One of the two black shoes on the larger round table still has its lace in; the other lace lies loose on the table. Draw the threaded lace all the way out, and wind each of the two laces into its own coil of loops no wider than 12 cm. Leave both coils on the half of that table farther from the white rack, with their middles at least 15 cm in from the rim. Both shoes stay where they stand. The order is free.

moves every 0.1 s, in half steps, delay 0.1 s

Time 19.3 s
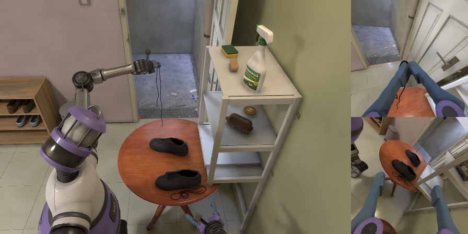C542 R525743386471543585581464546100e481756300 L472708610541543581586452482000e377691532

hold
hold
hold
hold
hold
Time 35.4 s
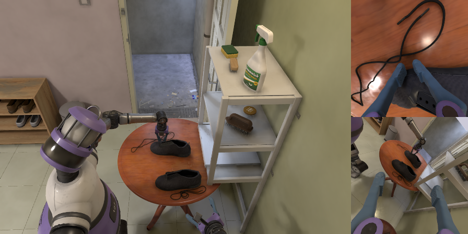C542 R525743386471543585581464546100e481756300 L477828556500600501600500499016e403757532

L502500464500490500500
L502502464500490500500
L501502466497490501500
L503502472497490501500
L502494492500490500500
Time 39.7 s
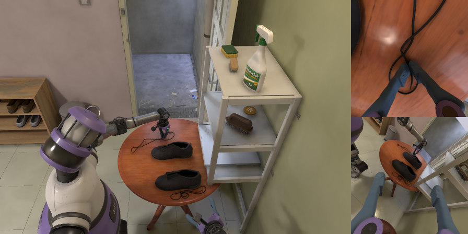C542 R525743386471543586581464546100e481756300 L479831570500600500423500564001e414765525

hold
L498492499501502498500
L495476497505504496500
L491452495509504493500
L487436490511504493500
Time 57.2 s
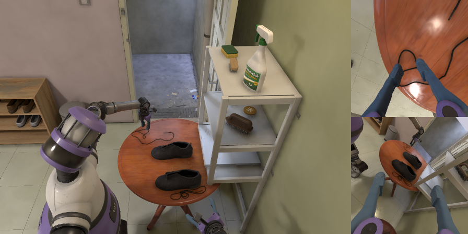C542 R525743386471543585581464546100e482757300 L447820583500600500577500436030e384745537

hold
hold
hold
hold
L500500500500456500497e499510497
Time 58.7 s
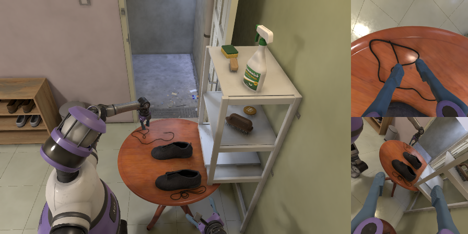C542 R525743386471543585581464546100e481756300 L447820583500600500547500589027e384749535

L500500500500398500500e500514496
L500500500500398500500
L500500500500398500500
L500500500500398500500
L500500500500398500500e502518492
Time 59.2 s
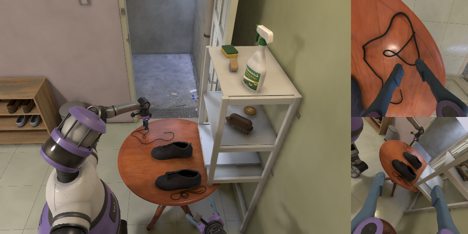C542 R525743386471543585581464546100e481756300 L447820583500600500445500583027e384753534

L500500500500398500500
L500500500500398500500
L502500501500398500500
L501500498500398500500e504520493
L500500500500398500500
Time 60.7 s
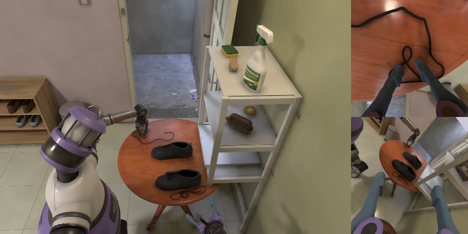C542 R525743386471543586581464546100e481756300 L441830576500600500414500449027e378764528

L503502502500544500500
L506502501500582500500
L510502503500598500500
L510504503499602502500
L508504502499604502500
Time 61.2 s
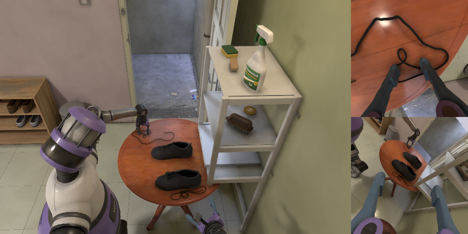C542 R525743386471543586581464546100e481756300 L443830577501600500400500507045e378757532

L506504501500604500500e509492505
L504504500500602500500
L500504500500602500500
L497504501499604502500
L497504501501604503500e502492504
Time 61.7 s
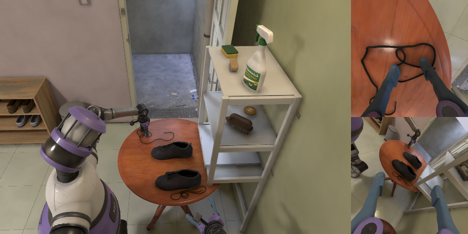C542 R525743386471543586581464546100e481756300 L444830577500600500457501590045e381752534

L500504500502604501500
L498504499500604500500
L497504501500602500500
L497504501500602500500e501494503
L497504501500604500500
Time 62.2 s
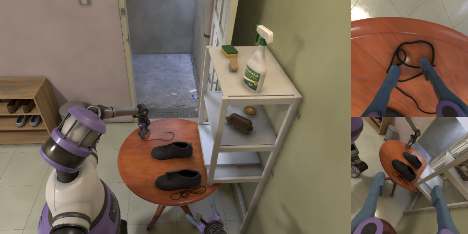C542 R525743386471543586581464546100e481757300 L444830577500600500550500587045e381749535

L497504501502604501500
L499504502502602501500
L499504502500604500500e502498501
L499504502500604500500
L500504500500602500500
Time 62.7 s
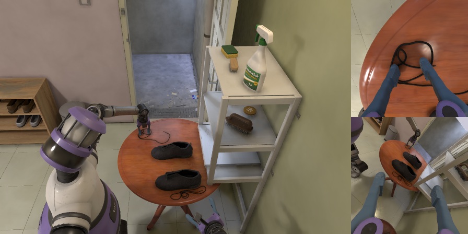C542 R525743386471543586581464546100e482757300 L444830577500600500600500508045e381747536

L502504501501602498500
L502504501499598497500
L500504500498572499500e501504498
L499504502500542500500
L501504503500528500500
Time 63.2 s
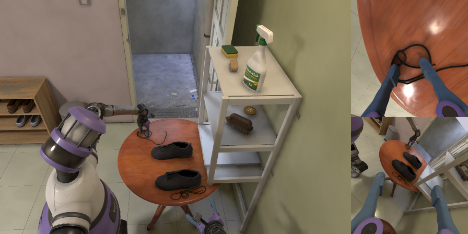C542 R525743386471543586581464546100e481756300 L444830577500600500581500442045e382746536

L502504501500526500500
L500504500500524500500
L500504500498524499500
L503504499498526499500
L506502494501526498500e512466512
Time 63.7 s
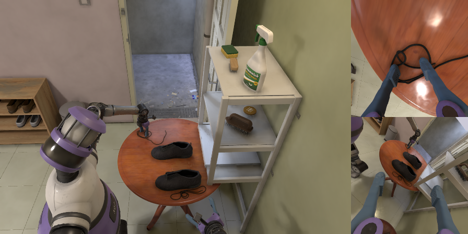C542 R525743386471543586581464546100e481756300 L444830577500600500566500425045e382746536

L501502498501510498490e514448515
L496504502498488499490
L498504503498482499490
L497504501497490501490
L498494499497496501495
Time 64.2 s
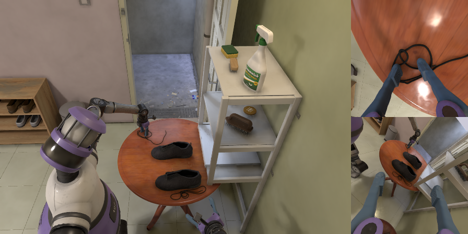C542 R525743386471543586581464546100e481756300 L444830577500600501566500425033e384739538

L501478498
L509460505
L517452515
L518460517
L509482508500500500500
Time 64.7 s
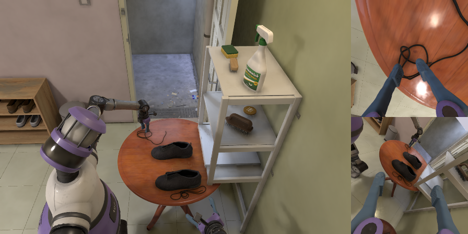C542 R525743386471543586581464546100e482756300 L447821580500600499567500426030e385735539

hold
hold
hold
hold
hold
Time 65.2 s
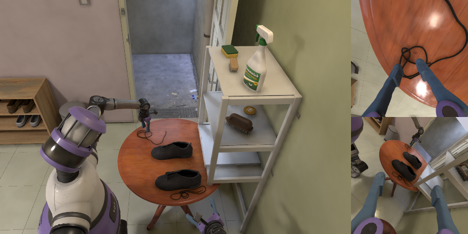C542 R525743386471543585581464546100e481756300 L447820580500600500567500426030e385735539

hold
hold
hold
hold
hold
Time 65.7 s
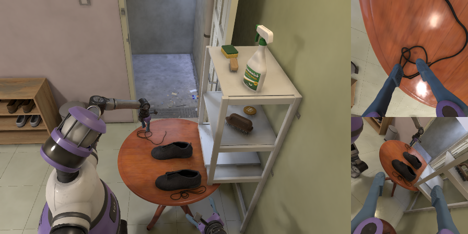C542 R525743386471543585581464546100e481756300 L447820580500600500567500426030e385735539

hold
hold
hold
hold
hold
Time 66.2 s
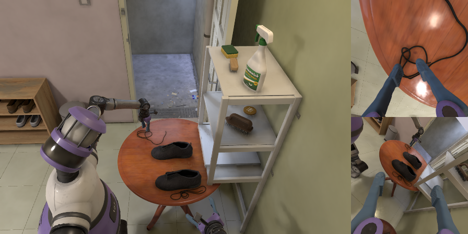C542 R525743386471543585581464546100e481756300 L447820580500600500567500426030e385735539

hold
hold
hold
hold
hold
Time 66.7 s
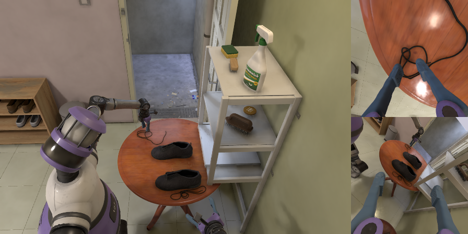C542 R525743386471543585581464546100e481756300 L447820580500600500567500426030e385735539

hold
hold
hold
L500500500500456500505
L500500500500412500500
L500500500500398500500
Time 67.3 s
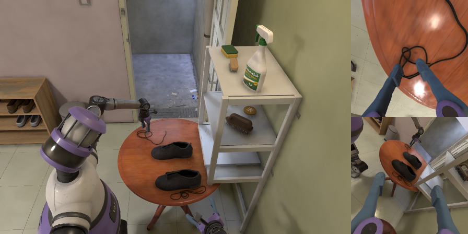C542 R525743386471543585581464546100e481756300 L447820580500600500582500443030e385735539

L500500500500396500500
L500500500500396500500
L500500500500396500500
L500500500500396500500
L500500500500396500500
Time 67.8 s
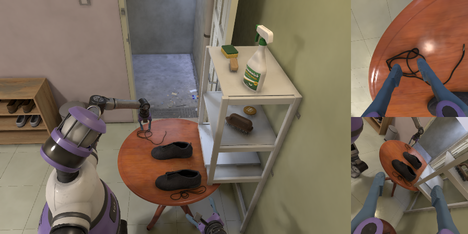C542 R525743386471543585581464546100e481756300 L447820580500600500593500537035e385735539

L500500500500396500500
L500500500500396500500
L500500500500396500500
L500500500500396500500
L500500500500396500500
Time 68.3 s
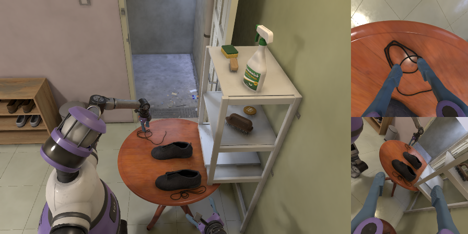C542 R525743386471543585581464546100e481756300 L447820580500600500520500598035e385734539

L500500500500396500500
L500500500500396500500
L500500500500396500500
L500500500500396500500
L500500500500396500500
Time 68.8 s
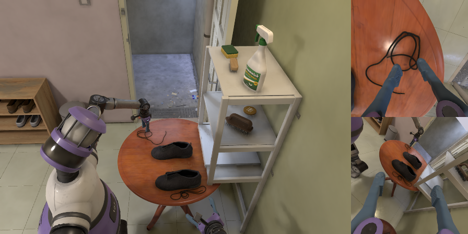C542 R525743386471543585581464546100e481756300 L447820580500600500429500570035e385734539

L500500500500396500500
L500502500500402500500
L497512489500432500500
L494524478500464500500
L492532474500480500500
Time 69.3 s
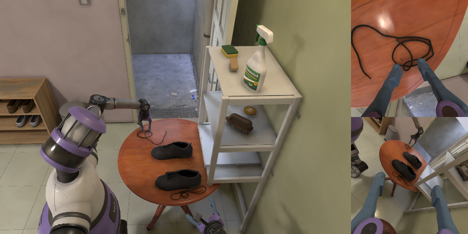C542 R525743386471543585581464546100e481756300 L447822578500600500400500497035e385733539

L493534477500486500500
L497530485500496500500e493524496
L499526495500506500500e496532495
L498516499e499518497
L502504501500504500500e501506498
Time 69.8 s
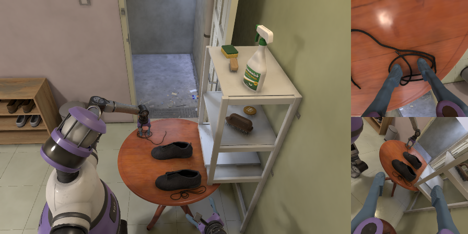C542 R525743386471543585581464546100e482757300 L445830574500600500400500491035e384737538

hold
hold
L499500490500542500513
L498500480500586500500
L496500475500602500500
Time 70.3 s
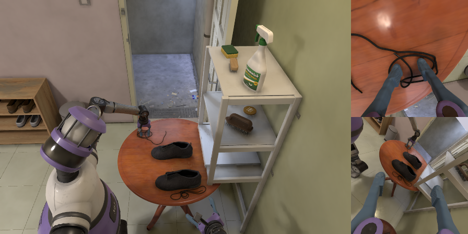C542 R525743386471543585581464546100e481756300 L445830573500600500401500515038e384736539

L498500476500602500500
L497500477500602500500
L497500477500602500500
L499500486500602500500
L500500496500602500500
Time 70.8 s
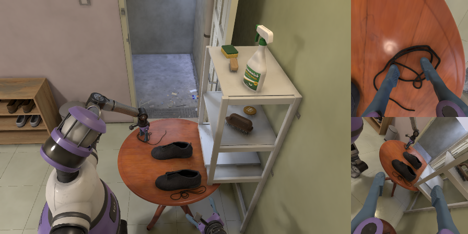C542 R525743386471543585581464546100e481756300 L445830567500600501449500586048e384730539

L500500500498600499500
L499500502500602500500
L499500502500602500500
L497502501499602502500
L497504501500602500500
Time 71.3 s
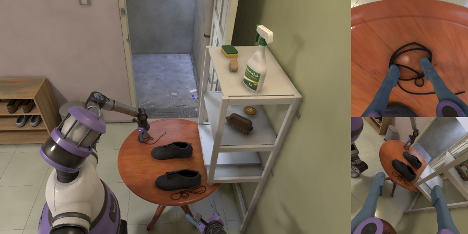C542 R525743386471543586581464546100e481756300 L445830566501600500542500591048e384729539

L500504500500602500500
L499504502502602501500
L499504502501602498500
L499504502501604498500
L499504502500604500500
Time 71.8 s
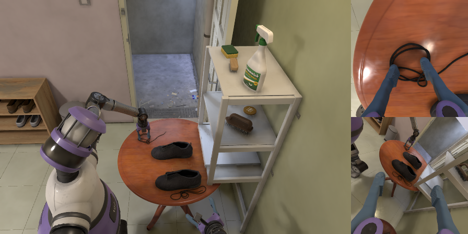C542 R525743386471543586581464546100e481756300 L445830566500600500600500507048e384729539

L500504500500602500500
L500504500501602498500
L500504500501602498500
L503504502500596500500
L513504498500560500500
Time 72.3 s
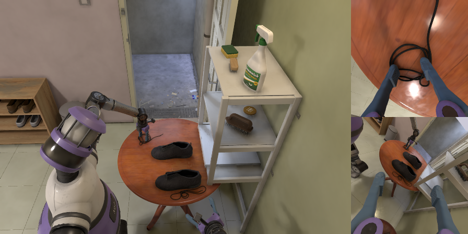C542 R525743386471543586581464546100e481756300 L444830566500600500569500428048e384729539

L527504493
L543504486
L555504481498500499500
L558502481
L558502481
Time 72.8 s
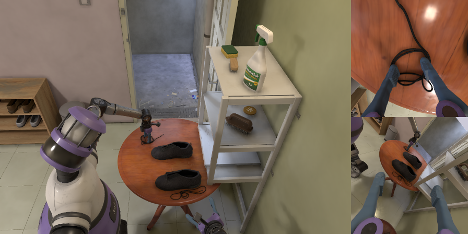C542 R525743386471543585581464546100e481756300 L454830563500600500548500412048e387744537

L558502481
L556502484
L545502487
L532502489499498497490
L517502494498486499490e510518492
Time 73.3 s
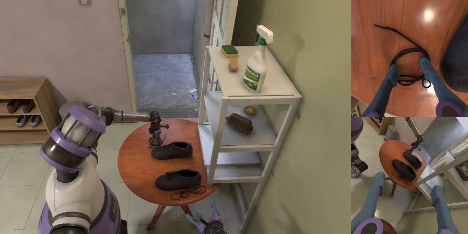C542 R525743386471543585581464546100e481756300 L468830559500600500548500412048e395754534

L505502499500476500490
L500500500500482500492
L499496502
L499482502
L502466501
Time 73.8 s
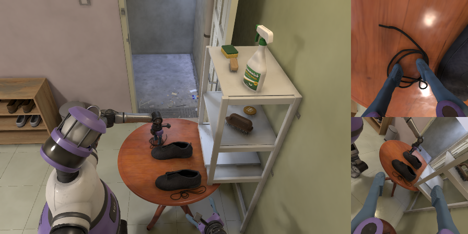C542 R525743386471543586581464546100e481756300 L470830558500600500558500419030e396756533

L512456507
L521456515
L514472511
L504492505
hold
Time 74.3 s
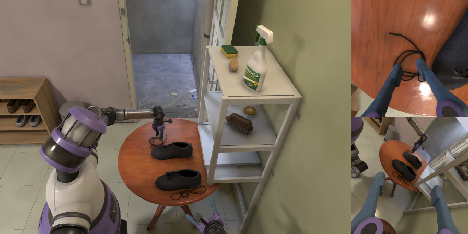C542 R525743386471543585581464546100e482756300 L472820560500600500558500419030e398753535

L500500500
L501500498500492500489
L500500500500458500500
L500500500500422500500
L500500500500406500500e499512495
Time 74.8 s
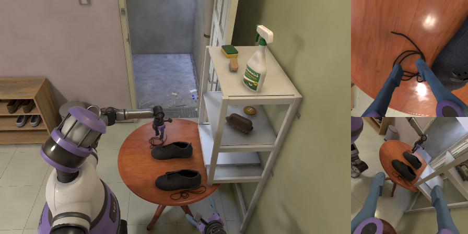C542 R525743386471543585581464546100e481756300 L473820560500600500575500433024e398753534

L500500500500404500500
L500502500500404500500
L500500500500404500500
L500500500500404500500
L500500500500402500500e501516494
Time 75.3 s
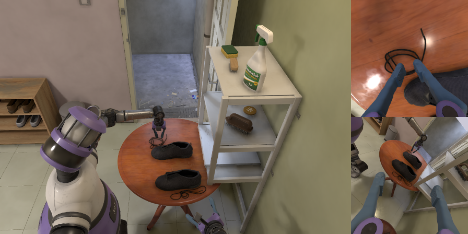C542 R525743386471543585581464546100e481756300 L473820560500600500600500510019e398755533

L500500500500402500500
L500500500500402500500
L500500500500404500500
L500502500499404502500e504520489
L500500500500402500500
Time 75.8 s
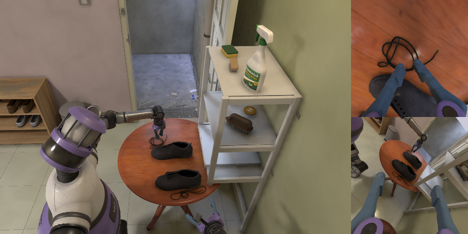C542 R525743386471543585581464546100e481756300 L473820560500600500552500585019e398759532

L500500500500402500500
L500500500500404500500
L500500500500404500500e504520489
L501500498500402500500
L498502499500408500500
